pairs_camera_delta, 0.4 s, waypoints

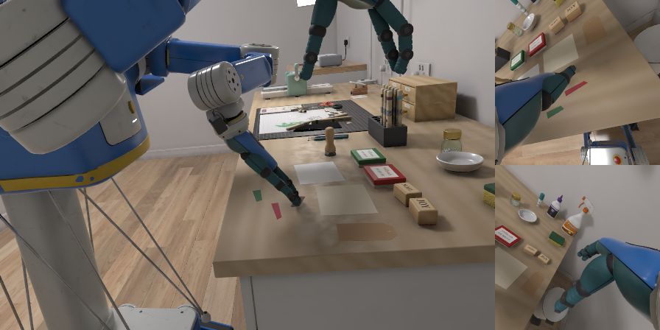R 137 -130 474, 10 94 32, 99 -5 -16, 96, tips 15 -12 123, 21 106 124, 4 106 125. L 0 72 673, -24 95 22, -93 -16 -34, 28, tips 55 -104 74, 26 -141 101, 5 -153 102. Camera 307, -10 -94 -32

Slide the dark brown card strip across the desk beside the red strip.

R: position x=+1 y=+0 z=+0 | L: position x=-2 y=+22 z=-55 rotation rx=-0.6 ry=+1.8 rz=+2.5 grip=-3 thumb thumb_x=+0 thumb_y=+0 thumb_z=+0 index index_x=+1 index_y=-2 index_z=-3 middle middle_x=+2 middle_y=+6 middle_z=+6
